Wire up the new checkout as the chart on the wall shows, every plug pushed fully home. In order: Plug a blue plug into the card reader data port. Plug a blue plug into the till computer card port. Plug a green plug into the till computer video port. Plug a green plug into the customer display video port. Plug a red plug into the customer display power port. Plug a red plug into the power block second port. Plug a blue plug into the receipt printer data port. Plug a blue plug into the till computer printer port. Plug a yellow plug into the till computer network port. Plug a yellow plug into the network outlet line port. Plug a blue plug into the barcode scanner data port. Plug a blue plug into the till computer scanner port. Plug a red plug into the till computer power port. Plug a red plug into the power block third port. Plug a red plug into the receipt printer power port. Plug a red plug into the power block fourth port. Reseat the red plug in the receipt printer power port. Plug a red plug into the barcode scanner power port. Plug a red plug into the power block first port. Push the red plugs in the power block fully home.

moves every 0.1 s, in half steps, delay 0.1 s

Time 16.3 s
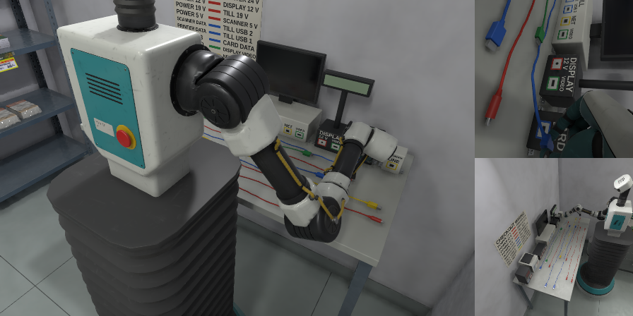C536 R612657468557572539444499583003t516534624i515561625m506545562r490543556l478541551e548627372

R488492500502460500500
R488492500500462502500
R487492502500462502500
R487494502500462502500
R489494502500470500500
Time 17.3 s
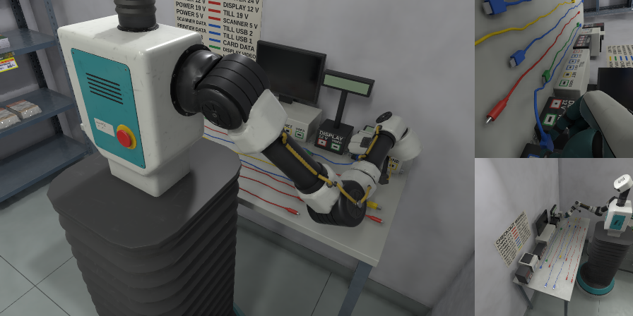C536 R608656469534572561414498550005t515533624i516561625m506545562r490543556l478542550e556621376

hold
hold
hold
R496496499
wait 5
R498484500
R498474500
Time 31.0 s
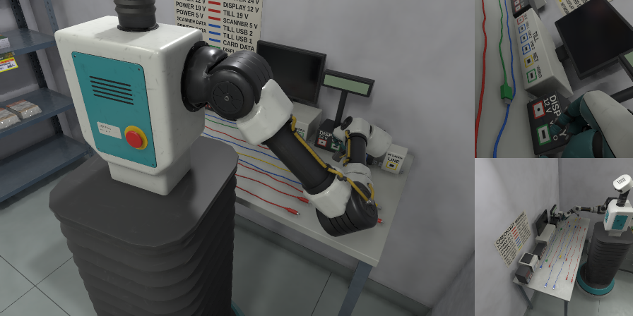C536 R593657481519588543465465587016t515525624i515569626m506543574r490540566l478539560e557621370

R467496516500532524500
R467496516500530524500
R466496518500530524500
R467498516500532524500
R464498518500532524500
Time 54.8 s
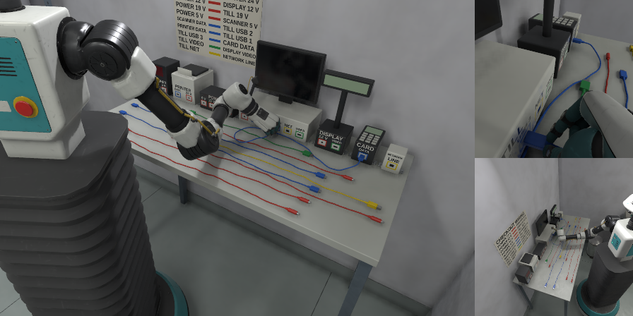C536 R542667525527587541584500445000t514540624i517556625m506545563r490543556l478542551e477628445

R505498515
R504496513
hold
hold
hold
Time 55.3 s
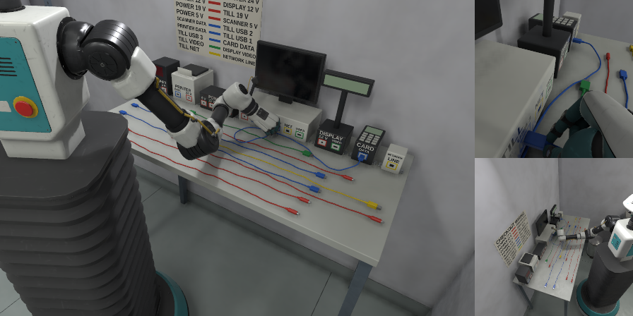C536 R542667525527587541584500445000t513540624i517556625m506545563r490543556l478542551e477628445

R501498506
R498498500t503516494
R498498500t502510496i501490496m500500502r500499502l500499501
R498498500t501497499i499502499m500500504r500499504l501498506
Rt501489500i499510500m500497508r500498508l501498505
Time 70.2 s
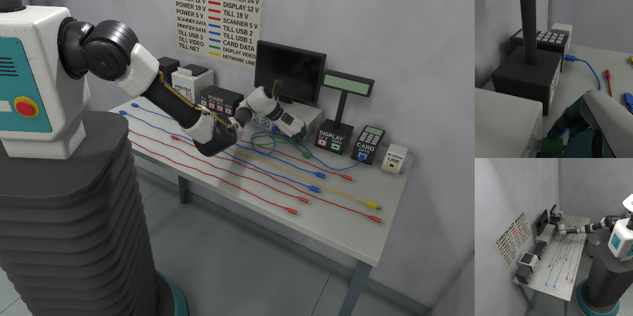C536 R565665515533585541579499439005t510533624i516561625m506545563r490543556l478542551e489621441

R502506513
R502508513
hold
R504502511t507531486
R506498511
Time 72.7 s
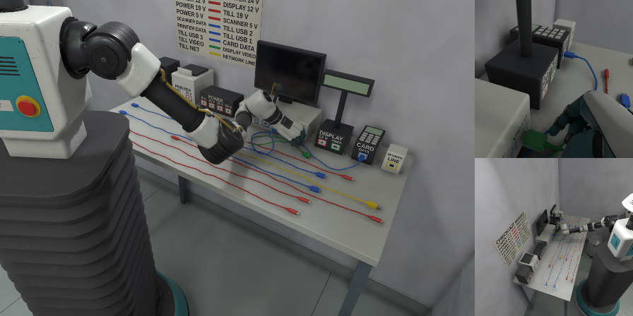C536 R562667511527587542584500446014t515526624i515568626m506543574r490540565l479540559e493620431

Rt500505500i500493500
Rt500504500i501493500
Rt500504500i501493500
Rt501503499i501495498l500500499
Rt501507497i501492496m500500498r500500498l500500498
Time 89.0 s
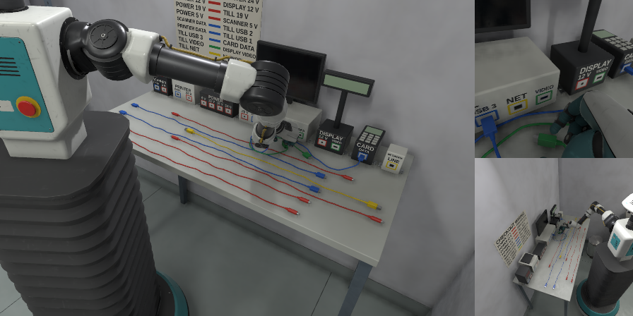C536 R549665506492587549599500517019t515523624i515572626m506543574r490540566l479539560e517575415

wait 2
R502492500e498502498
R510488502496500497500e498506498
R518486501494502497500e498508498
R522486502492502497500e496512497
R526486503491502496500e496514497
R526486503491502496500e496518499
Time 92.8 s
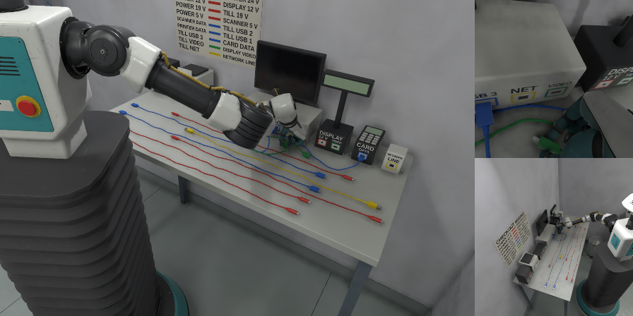C536 R553671509473594522593519531003t515534625i516559626m506543574r490540566l478539560e509598419

Rt500501499i500497499
Rt501505498i501493497m500500499r500500499l501500499
Rt501510497i502490496m500500497r500500497l501500497
Rt501513496i502489496
Rt501512496m500500497r500500497l501500497
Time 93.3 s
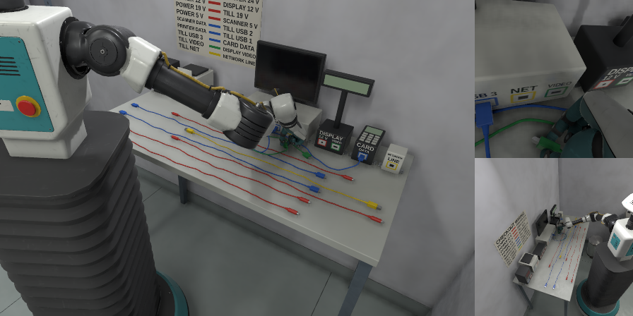C536 R553671509473594522593519531000t515535624i516557625m506543573r490540565l479539558e509598419

Rm500500497r500500497l501501497
R496494499500502498500m500500497r500500497
R494490497498510489500m500500497r500500497l500500498
R492486497498520477500m500500497r500501497l500500498
R491484496499524471500
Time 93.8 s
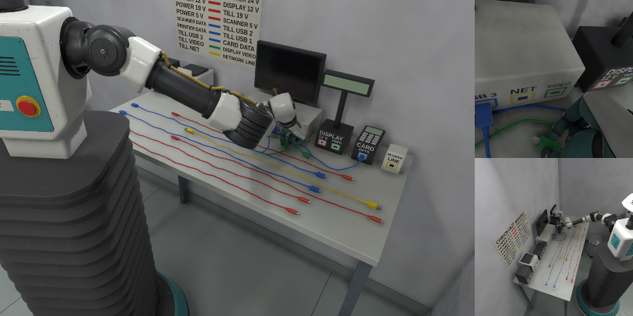C536 R553671509476595522594517529000t515536624i516557625m506544568r490540560l479540554e509599418

R491484494499526469500m500500497r500501498l500501498
R493486493497526469500
R497492491497526469500
R500496490499524469500m500501498r499501499l500501499
R500498490499526469500
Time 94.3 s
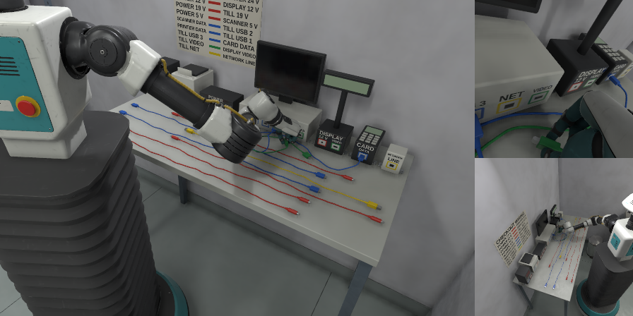C536 R554668507510597522599489504000t515536624i516557625m507544565r490541557l479541552e500612418

R502498490497526469500
R502500490497526471500r500502499
R502500488497524469500
R502500490497526469500
R502500490497526469500
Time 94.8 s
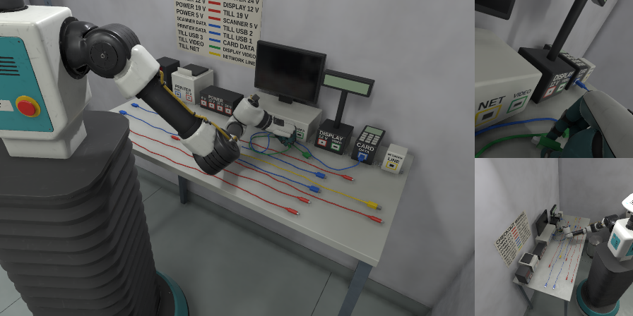C536 R556668504539591515591463483000t515536624i516557625m507545563r490543556l478541551e487625426

R502500490499526469500
R502500488497524469500
R502502490497524471500
R501506494500518480500
R498510498500508488500t501508498i501491497
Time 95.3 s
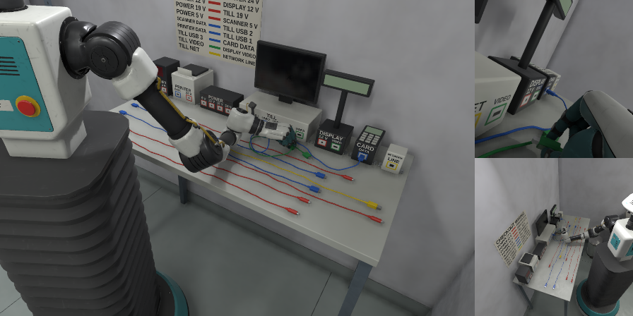C536 R557668501563578501574442466000t515536624i516557625m507545563r490543556l478541551e478630436

Rt500503499i500497499
R498496498t500499500i500501500
R500490498t500497500i500503500
R498490500500502500500t501500500i501500500
R496490501t500498500i500502500
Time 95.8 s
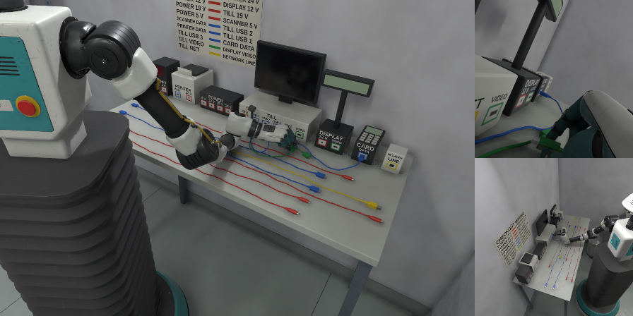C536 R558669500565576500571439465004t515533624i516559626m507545563r490543556l478541551e477630437

R491492503t500492500i499509500m500500502r500499502l500499501
R489494504m500500504r500500504l501497503
R489492504502500502500t500495500i499505500m500499504r500499504l501498505
R494482501510498510500t500495500i499505500m500498505r500497504
R499472496521496520500m500500504r500498504l500500502
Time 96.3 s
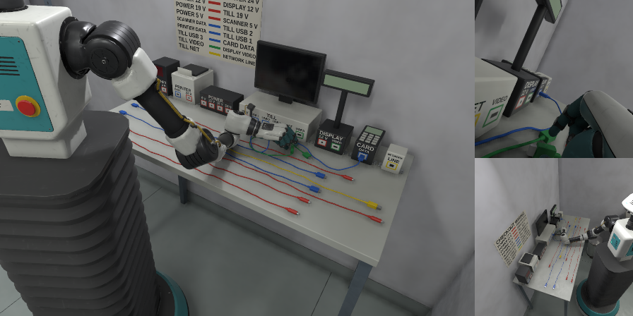C536 R556668501565576500571440464015t515526624i515567626m507544567r490543560l479539554e477631438

R501468492526496525500i500503500m500500502r500499505l500500502
R497472491528496527500m500500502
R492478488528496527500m500500502l500500502
R486482485526496527500m500500502
R483486481525496529500m500500502l501500502
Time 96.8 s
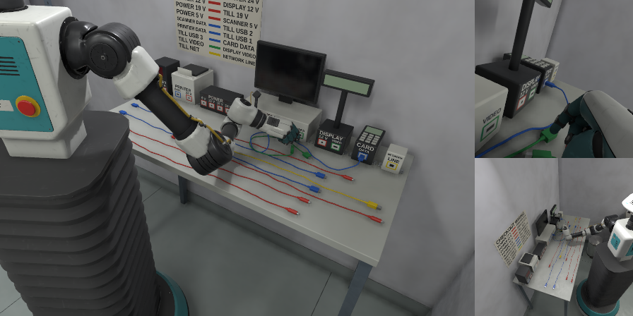C536 R555662500546586522583467456020t514522624i515571626m507543572r490540566l478539558e490622422

R481488480527496529500m500500502
R481488480526494527500
R481490482524496525500
R484494489515498519500
hold
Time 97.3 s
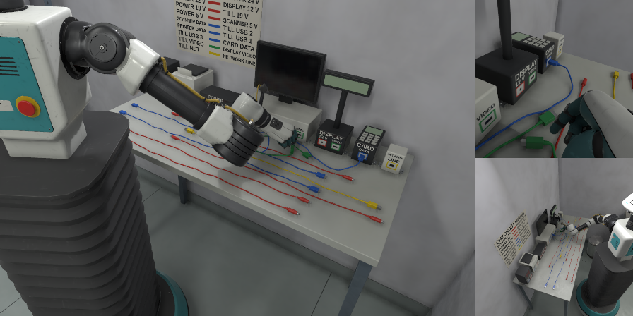C536 R550660496527587542589495455020t514522624i515571626m507543574r490540566l479539559e506602410

hold
hold
hold
hold
hold
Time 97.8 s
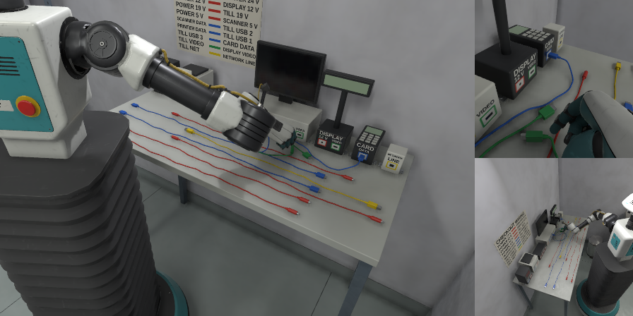C536 R549661496523587544589500455020t514522624i515571626m507543574r490540566l479539559e509595410

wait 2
R515510509495488503500t501504500i500495499
R530522513490476508500
R536524516488472510500t500501500i500498500
R532516516488472510500t500503500i500497500
R526512515488472512500t500502500i500499500
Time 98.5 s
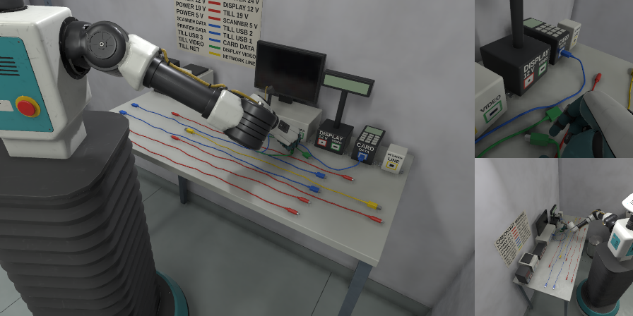C536 R554664498513590542594502466015t515526624i515568625m507543574r490540566l479539559e510594411

R522508512488472510500t500503499i500497499
R517508509491480506500t500499500i500501500
R509512504495488503500t500503500i500497500
R502516500498494502500t501507499i501493499m500500497r500500497l500500498
R498516500t501510498i501490498
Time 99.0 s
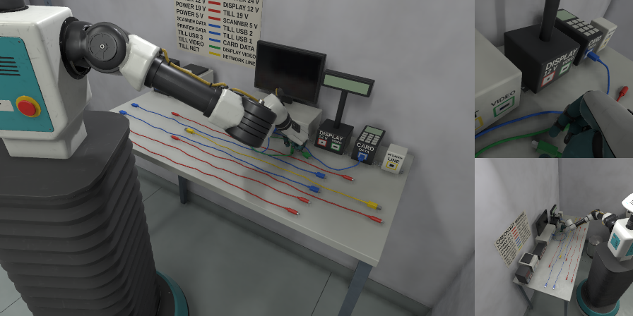C536 R559668500498594535599507485012t515528624i515566625m507543574r490540566l479539559e510595414

R498508502500500500500t499497501i499503501m499500501r500500501l500500501
Rr500500502
Rt499493501i499507501r500500502
Rt500504500i500496500m500500501
Rt500506500
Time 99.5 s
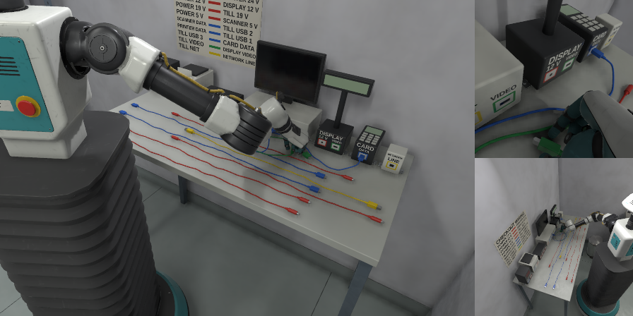C536 R559671500498594535599508486011t515528624i515565625m506544574r490540566l479539560e508599414

hold
Rt500505500i501495500
Rt500504500i500495500
Rt500505500i500495500
Rt500503499i500497499
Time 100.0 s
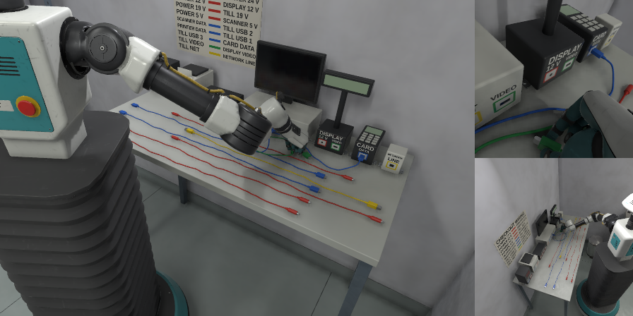C536 R559671500498594535599508486001t515535625i516558626m506543574r490540566l479539560e508599414

Rt501508497i501493497m500500498r500500498l500501498
Rt501512495i502489495m500500497r500500497l501500497
Rt501511496m500500497r500500497l501500497
Rt501511496i502489496m500500497r500500497l501501497
Rm500500497r500500497l501500497
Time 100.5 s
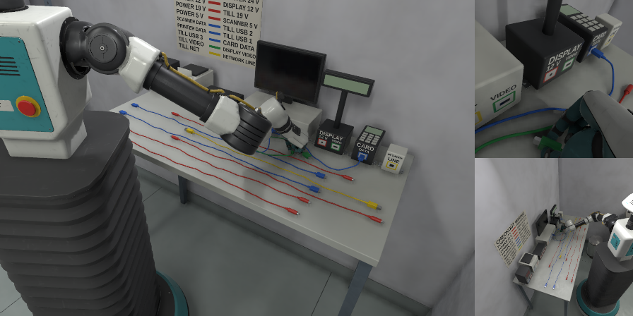C536 R559671500498594535599508486000t515536624i516557625m506544572r490540563l479539557e508599414

R496496499498500498500m500500497r500500497l500500498
R496494499496504487500m500500497r500500497l500500498
R494492501492510476500
R491490503491514470500m500500497r500501497l500501498
R489492504491514468500
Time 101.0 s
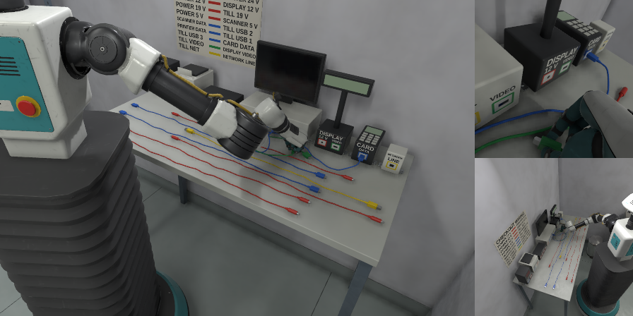C536 R559671500506595532599499483000t515536624i516557625m506544567r490540559l479540553e505604414

R489494506489514468500m500500497
R488498508489514468500r499501499l500501499
R488498510489514468500
R488500508489512468500t502511497m500501499r500502499l500501499
R488500508490512466500
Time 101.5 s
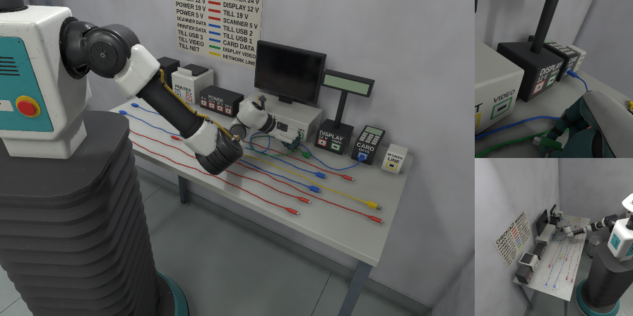C536 R558669501538590520591468472000t515536624i516557625m506544564r490542556l478541551e488624424

R490502508492512466500
R490500508491514468500
R490500508491514468500
R488500508489514468500
R488500508491512472500t501508498i501492498
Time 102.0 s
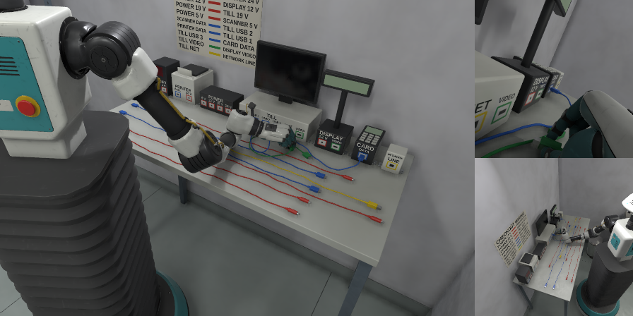C536 R557670503561579508576444467000t515536624i516557625m506545563r490543556l478542551e478630435

R491498506501508494500t500503499i500497499
R495496503513502519500t500499500i500501500
R498496500519500532500t501497500i500503500
R496496499518500534500t501500500i500500499
R492496501515500531500t501498500i500501500
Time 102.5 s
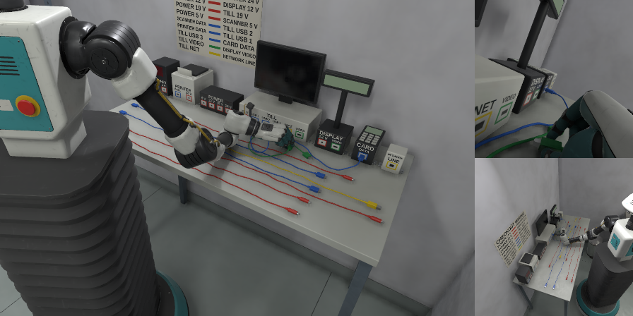C536 R555670504559581508576449460003t515534624i516560625m506545563r490543556l478542551e478630437

R491494503514500527500t500494500i499505500m500500501r500500501l500500501
R489496504512500524500t500490500i499510500m500498504r500498504l500498504
R489496504510500522500t500494500i499506500m500499504r500499503l500499503
R489498504509500520500t500494500i499506500m500499507r500498506l501498505
R491498505507500516500i500503500l500500503
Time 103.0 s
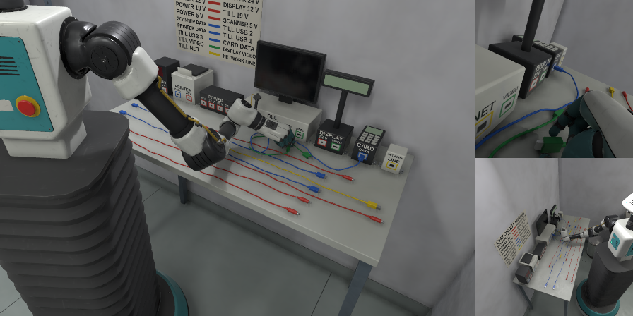C536 R553671505541590517584470455014t515526624i515568625m506543566r490541559l478540554e482628433

R491498503508500514500m500500505r500500504l500500503
R493498503506500511500r500500502l500500502
R496498501504500511500m500500502r500500502
R498498502505500509500
Rr500500501l501500501
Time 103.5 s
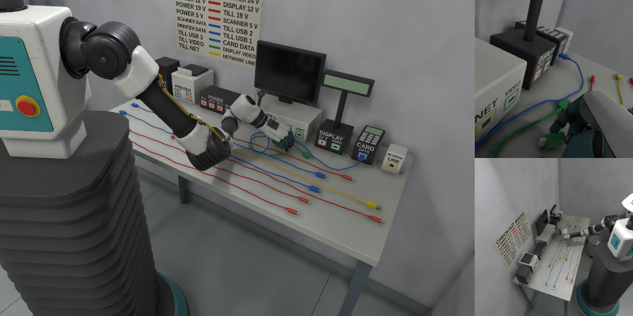C536 R551671506530593523587483454019t515523624i515571625m506543573r490540565l478540558e485626431

Rm500501501
hold
Rl500499501
R498498500
R500498498500492502500t500503500i500498500
R505498493501480504500t501509498i501491498m500500498r500500499l500500498
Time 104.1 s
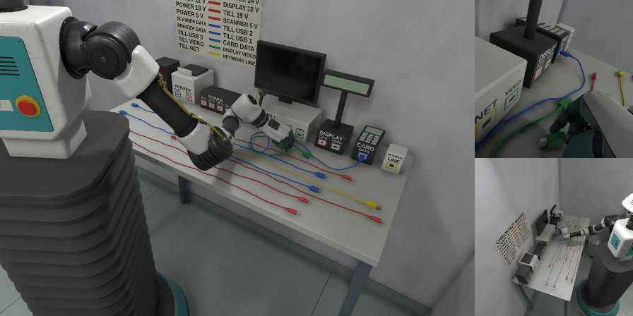C536 R551671506527593525588486455018t515524624i515571625m507544574r490540566l479539560e487625430

R508496489501470506500t502516496i502484496m500500497r500500497l501500497
R508496489501466506500t502517495i502484495m500500497
R506496491503466509500t499494502i499506502m500500502r500500502l500500502
R506496491503466509500t498488503i498512503m500500502r500500502l500500502
R508494491503466509500t498487503i498512503r499500502
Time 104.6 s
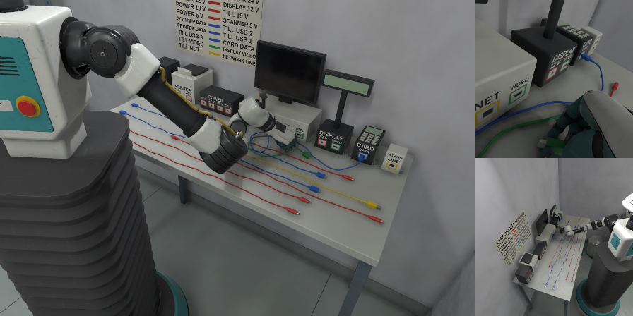C536 R553672504515594531597492479006t516532623i516563624m507544573r491540565l479539559e495617419

R508496491501466508500t500495501i499504501m500500501
R505496495501474506500t501500500i500499500r500500501
hold
R498496500
Rt500501500
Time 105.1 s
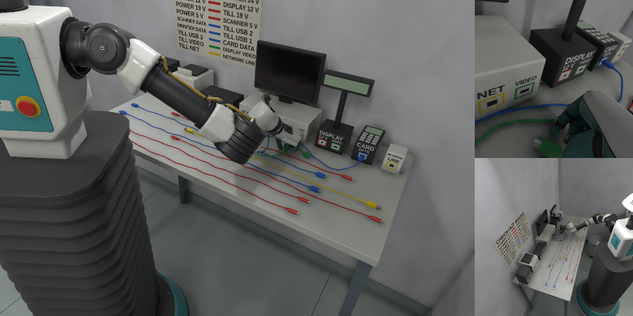C536 R554671503503594534600497499017t515525624i515569626m507544574r490540566l479539559e505604412

R498496500500500500500t500505500i500494500
hold
Rt499505500i500494500
Rt500504500i501494500
Rt500504500i501494500
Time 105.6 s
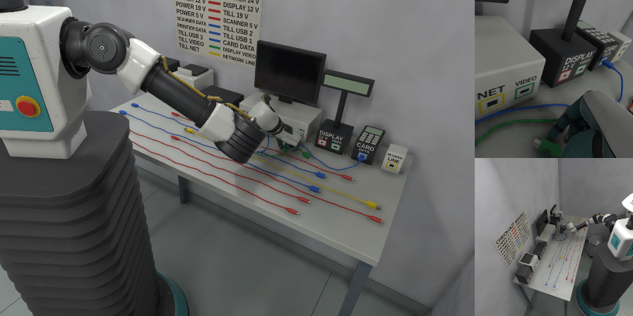C536 R554671503503594534600497499008t515530624i515562626m507544574r490540566l479539559e505604412

Rt500505500i501494500
Rt500505500i501494500
Rt500501500
Rt500508497i501491496m500500499r500500499
Rt502517494i503483493m500500497r500500497l500500498
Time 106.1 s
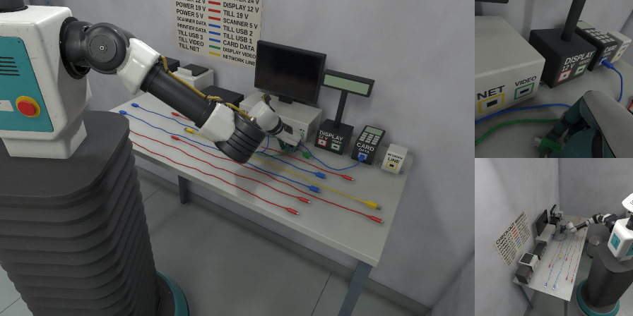C536 R554671503503594534600497499001t515533625i516556627m507544574r490540566l479539559e505604412

Rt503524490i504478489l501500497
Rt503523491m500500497r500500497
Ri503478490m500500497r500500497l501501497
Rm500500497r500500497
R496488499500508498500m500500497r500500497l500500498
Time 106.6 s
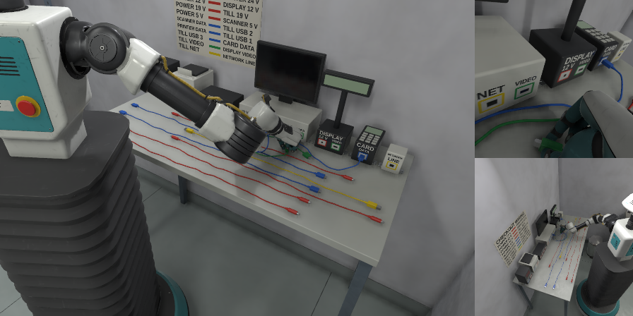C536 R554671503503594534600497499000t514535624i516555625m507544569r491540561l479540555e505604412

R493472495503522494500m500500497r500500497l500500498
R492458490503532492500
R492454486504538491500m500500497r499501498l500501498
R493456483504538491500
R493458481503538492500
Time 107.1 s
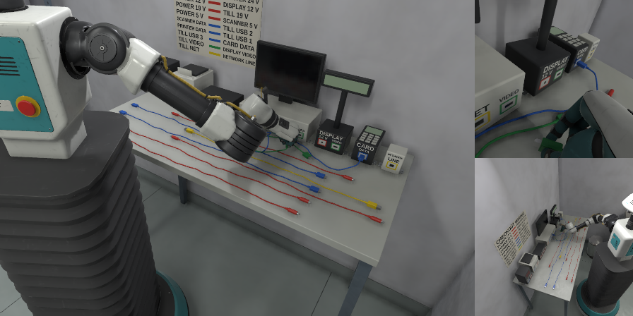C536 R553663500518592534596491473000t514535624i516555625m507544565r490541558l479540552e505604412

R495458481503538492500t504522491m500501498r500501499l500501499
R495460481503538492500
R493460481504538491500
R494458479504538491500r500501499
R493460481506538491500
